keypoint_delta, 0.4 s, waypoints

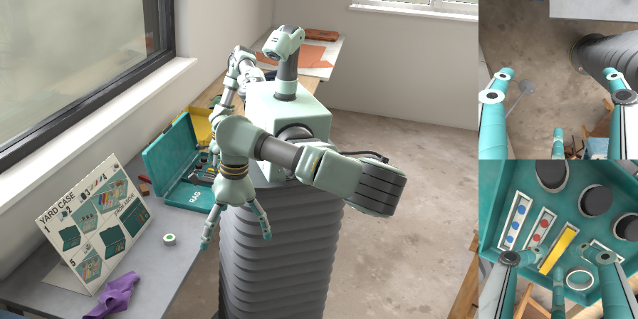R -57 1044 1652, -1 100 -7, 28 7 96, 37, tips 0 -27 147, 24 14 147, -22 13 146. L 8 631 748, 0 100 0, -26 0 97, 142, tips 0 82 147, 71 -41 147, -71 -41 147. Base. Camera 1079, 2 52 86, 100 -4 0

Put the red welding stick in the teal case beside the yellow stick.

R448370478487494492483501483t500500499i499500500m500500500 L501500499499500501499500501 B500500500
